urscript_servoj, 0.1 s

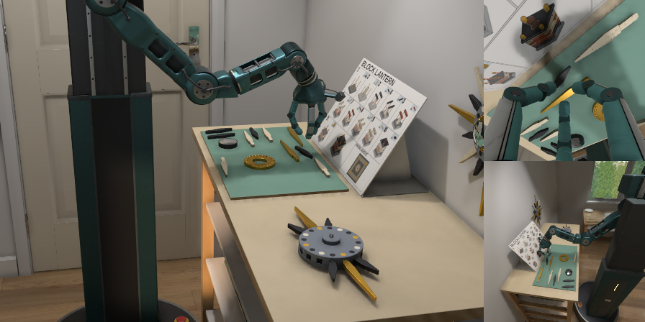R joints -93 38 75 13 -74 162, 23 558 86, 0 0 -100, 38 -92 -1, 29, tips 0 -23 152, 19 11 152, -20 11 152. Torso joints 724. Base. Camera 1751 -3 742, -90 19 -39, 20 98 2
servoj([-1.6301, 0.6584, 1.3014, 0.2239, -1.2913, 2.8224])
rq_move(205)
set_thumb([0.000, -0.023, 0.152])
set_index([0.019, 0.011, 0.152])
set_middle([-0.020, 0.011, 0.152])
set_torso([0.724])
set_base([0.000, 0.000, 0.0000])

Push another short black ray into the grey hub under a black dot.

servoj([-1.6301, 0.6556, 1.2911, 0.2249, -1.2788, 2.8194])
set_index([0.020, 0.011, 0.153])
set_middle([-0.020, 0.011, 0.153])
set_base([0.000, 0.000, -0.0002])
